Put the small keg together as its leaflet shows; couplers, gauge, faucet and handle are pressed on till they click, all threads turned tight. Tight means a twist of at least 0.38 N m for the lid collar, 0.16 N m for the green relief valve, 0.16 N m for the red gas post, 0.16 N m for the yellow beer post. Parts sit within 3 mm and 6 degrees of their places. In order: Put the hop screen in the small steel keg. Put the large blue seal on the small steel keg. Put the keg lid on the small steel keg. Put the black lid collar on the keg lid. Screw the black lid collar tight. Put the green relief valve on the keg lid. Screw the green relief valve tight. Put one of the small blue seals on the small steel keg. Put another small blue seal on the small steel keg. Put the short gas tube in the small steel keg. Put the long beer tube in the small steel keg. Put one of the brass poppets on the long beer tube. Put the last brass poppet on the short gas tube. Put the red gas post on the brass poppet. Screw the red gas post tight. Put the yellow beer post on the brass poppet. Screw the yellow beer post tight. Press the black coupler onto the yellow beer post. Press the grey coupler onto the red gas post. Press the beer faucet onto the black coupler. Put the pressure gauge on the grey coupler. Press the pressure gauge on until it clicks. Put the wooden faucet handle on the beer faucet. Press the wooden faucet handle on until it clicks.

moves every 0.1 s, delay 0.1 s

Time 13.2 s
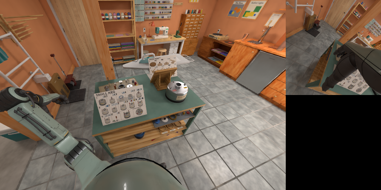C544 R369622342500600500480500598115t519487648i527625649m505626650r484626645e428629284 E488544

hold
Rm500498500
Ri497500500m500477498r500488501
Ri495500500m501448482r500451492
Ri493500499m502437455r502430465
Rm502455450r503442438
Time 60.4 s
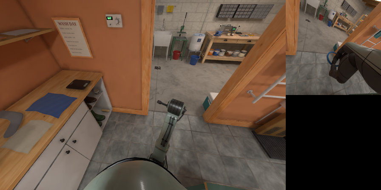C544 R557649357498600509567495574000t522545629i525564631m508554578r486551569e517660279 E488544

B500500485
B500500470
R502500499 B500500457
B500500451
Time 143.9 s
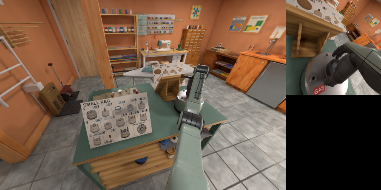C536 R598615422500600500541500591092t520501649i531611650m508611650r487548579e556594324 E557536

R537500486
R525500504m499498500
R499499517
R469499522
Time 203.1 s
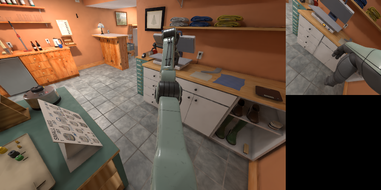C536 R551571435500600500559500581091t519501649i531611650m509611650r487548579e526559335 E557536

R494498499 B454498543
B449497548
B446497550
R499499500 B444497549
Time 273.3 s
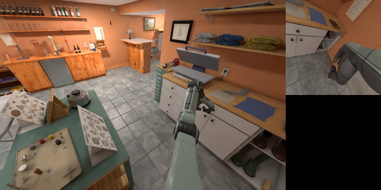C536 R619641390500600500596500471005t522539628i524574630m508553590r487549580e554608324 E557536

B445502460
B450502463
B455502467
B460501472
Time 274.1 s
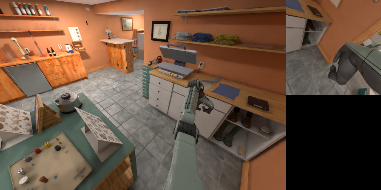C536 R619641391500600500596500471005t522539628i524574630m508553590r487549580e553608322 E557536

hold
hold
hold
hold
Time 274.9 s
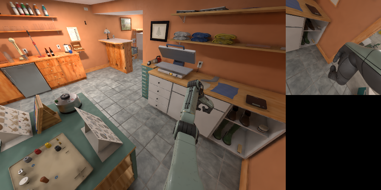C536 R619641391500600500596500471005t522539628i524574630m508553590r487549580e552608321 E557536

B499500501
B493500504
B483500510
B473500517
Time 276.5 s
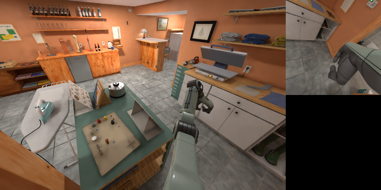C536 R619641391501600500596499471005t522539628i524574630m508553590r487549580e555607322 E557536

R503502500 B485499508
hold
hold
hold
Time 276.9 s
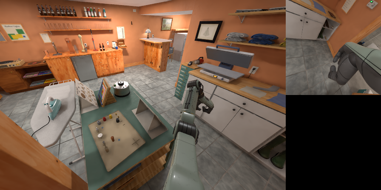C536 R619641391500600500596499471005t522539628i524574630m508553590r487549580e553608321 E557536

hold
hold
hold
hold
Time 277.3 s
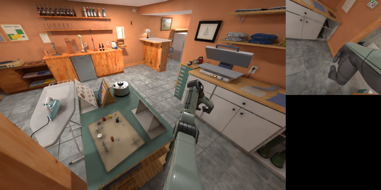C536 R619641391500600500596500471005t522539628i524574630m508553590r487549580e553608321 E557536

hold
R487491500500494500500 B500500500
R472482501500488500500
R459483502500485499500
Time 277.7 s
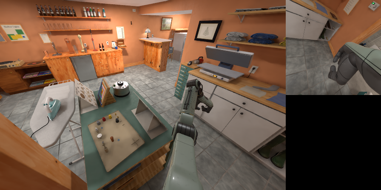C536 R614639391500600500597500477005t522539628i524574630m508553590r487549580e550610320 E557536

R452488502500484499500
R449492502499483500500
R447493502499482500500
R446494502499481500500
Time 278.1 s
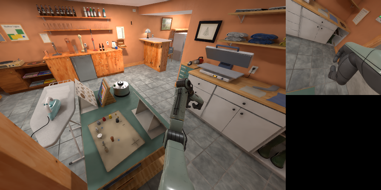C536 R594633392502600500600498502005t522539628i524574630m508553590r487549580e541622318 E557536

R446494502500481501500
R446495502500482501500
R446497502499482500500
R446497503499482500500
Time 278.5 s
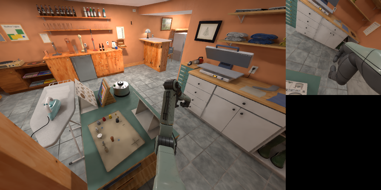C536 R570631393502600501595498531005t522539628i524574630m508553590r487549580e529630316 E557536

R446497503500482500500
R446499502500481501500
R446499502500481501500
R446500502500482500500
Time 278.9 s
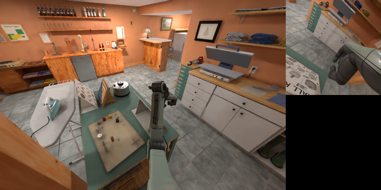C536 R545630394502600501582497557005t522539628i524574630m508553590r487549580e518635313 E557536

R447501502500482500500
R447502502500482501500
R447503502500482501500
R447504501500482501500
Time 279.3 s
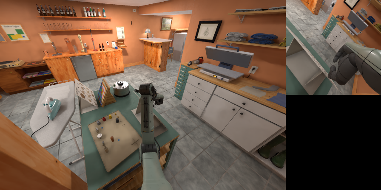C536 R521631395502600502563497577005t522539628i524574630m508553590r487549580e508639311 E557536

R447505501500482501500
R447507502501482500500
R447508502501482500500
R448509501501481501500
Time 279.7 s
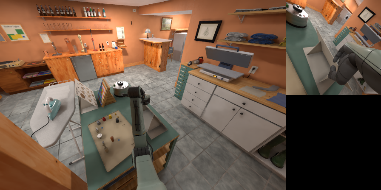C536 R497634395502600503539496592005t522539628i524574630m508553590r487549580e499641308 E557536

R448510501500481501500
R448512501500482501500
R448513502501482501500
R449514502501482501500
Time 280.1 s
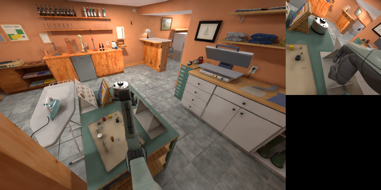C536 R473638396501600504511496599005t522539628i524574630m508553590r487549580e492642305 E557536

R449515501501482501500
R450517501501482501500
R451519501501482501500
R451520502500487501500
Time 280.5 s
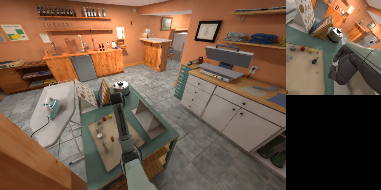C536 R450646396500600505483495598005t522539628i524574630m508553590r487549580e486643302 E557536

R451522502500494501500
R452525501
R454528501501500501500
R456531501
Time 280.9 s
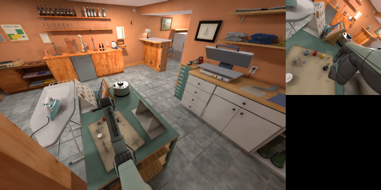C536 R428656397499600504474496596005t522539628i524574630m508553590r487549580e478641300 E557536

R459534502
R463538502
R468542501
R474546501
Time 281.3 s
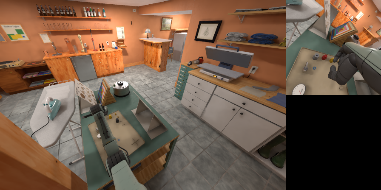C536 R410672397499600504474496596005t522539628i524574630m508553590r487549580e470639298 E557536

R479548501
R487545501
R494539501
R498529501
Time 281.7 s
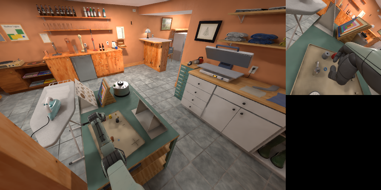C536 R402692397499600504474496596005t522539628i524574630m508553590r487549580e466637297 E557536

R500520501
R500511500
hold
hold
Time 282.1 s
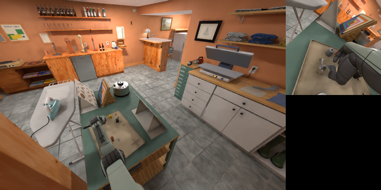C536 R401700397499600505474495596005t522539628i524574630m508553590r487549580e465636298 E557536

hold
hold
hold
R501500500
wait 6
R500507501
R499513501
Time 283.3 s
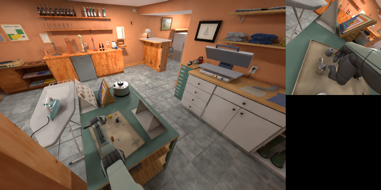C536 R401700397499600505474495596005t522539628i524574630m508553590r487549580e465636298 E557536

R500514501
R500511500
R500506499
R500501499
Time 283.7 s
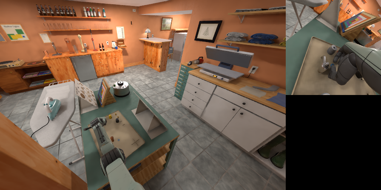C536 R401706398499600505474495596005t522539628i524574630m508553590r487549580e465635299 E557536

hold
hold
Rt500502500i500499500
Rt500506500i501496500
Rt500505500i501496500
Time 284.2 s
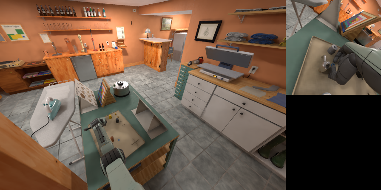C536 R401706398499600505474495596004t522540628i524573630m508553590r487549580e465635299 E557536

Ri500495500
Rt500498500i500499500
Rt500500499i500499499m500500498r500500498
Rt500501499i500498499m500500496r500500496
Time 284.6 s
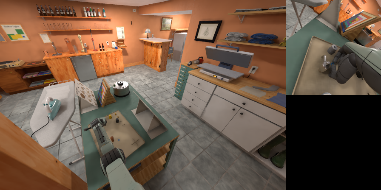C536 R401706398499600505474495596000t522542629i524570631m508552589r487549580e465635299 E557536

hold
Rm500500497r500500497
Rm500500498
Rt500502499
Rt500503499i500498499m500500499r500501499
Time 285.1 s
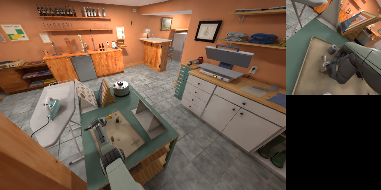C536 R401706398499600505474495596000t522542628i524570631m508553585r487549575e465635299 E557536

R500497500i501497499m500500497r500501498
R500494500t501504499m500500496r500501497
R500492500i501496498r500501497
R500492500m500501497r500501497
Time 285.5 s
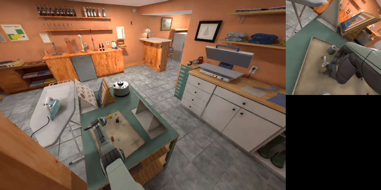C536 R401705398499600505474495596000t522543629i525570631m508553582r487550573e465635298 E557536

R500492500
R500493500
R500495500
hold
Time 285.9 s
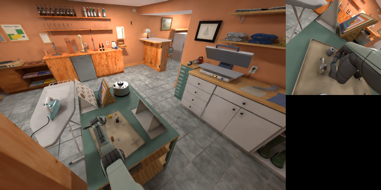C536 R401702398499600505474495596000t522543629i525570631m508554579r487551570e465636298 E557536

hold
hold
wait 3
R499485502500498500500
R497469505500496500500
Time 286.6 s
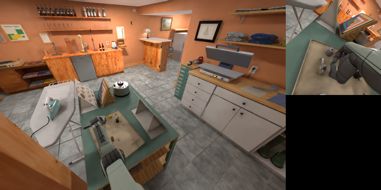C536 R401701398499600505474495596000t522543629i525570631m508554579r487551570e465636298 E557536

R495457508500495500500
R495452508500495500500
R495450509500494500500
R495450509499494500500
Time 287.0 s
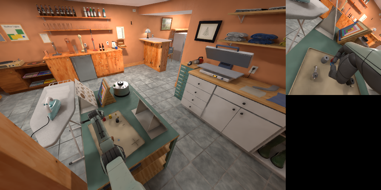C536 R399684401498600505468494594000t522543629i525570631m508554579r487551570e464633301 E557536

R495449509499494500500
R495449509500494500500
R495450509500494500500
R494450508500494500500
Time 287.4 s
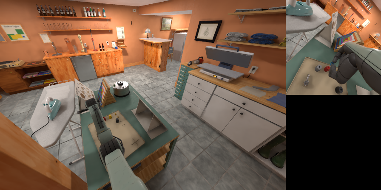C536 R397661405498600505459495591000t522543629i525570631m508554579r487551570e462624307 E557536

R494450508500494500500
R495451509499494500500
R496458508499495500500
R497466506500496500500
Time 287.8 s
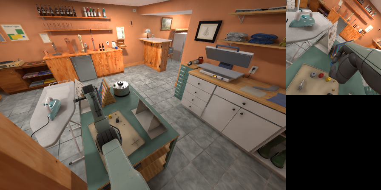C536 R394639409498600504450495587000t522543629i525570631m508554579r487551570e460610314 E557536

R497475504
R498482503500498501500
R499491501
hold
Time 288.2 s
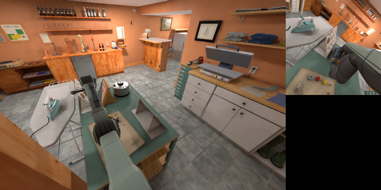C536 R393627411497600504446495584000t522543629i525570631m508554579r487551570e459600318 E557536

R500499500
hold
hold
hold
B502500500
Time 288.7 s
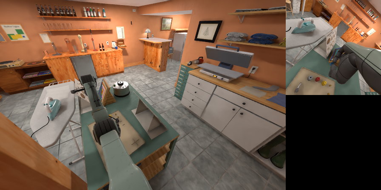C536 R393626411497600504446495584000t522543629i525570631m508554579r487551570e459600318 E557536

B507500498
B514500496
R502500501500500500500 B521500495
B528500493
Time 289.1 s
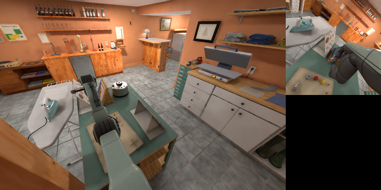C536 R393626411497600504446495584000t522543629i525570631m508554579r487551570e458600317 E557536

B535500491
B540500490
B545500489
B550499487
